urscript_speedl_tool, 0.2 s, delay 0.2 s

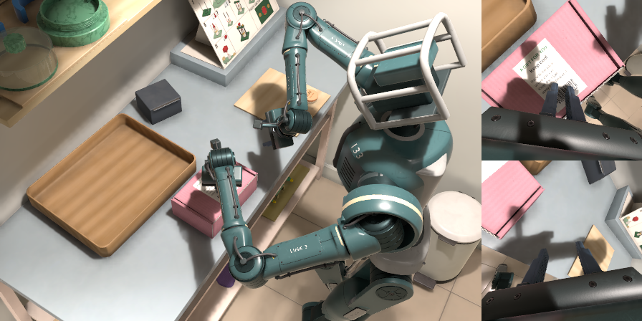R 92 1281 1150, -38 79 49, -23 -59 77, 50. L -34 1345 994, 0 96 28, 100 0 0, 15. Base. Camera 2290, 1 77 63, 100 -1 0

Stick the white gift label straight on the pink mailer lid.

speedl(in_tool([0.000, 0.000, 0.000, 0.00, 0.00, 0.00]), a=5) # right
rq_move(139) # right
speedl(in_tool([-0.003, -0.002, 0.009, 0.00, 0.00, 0.00]), a=5) # left
rq_move(220) # left
set_base([0.000, 0.000, 0.00])
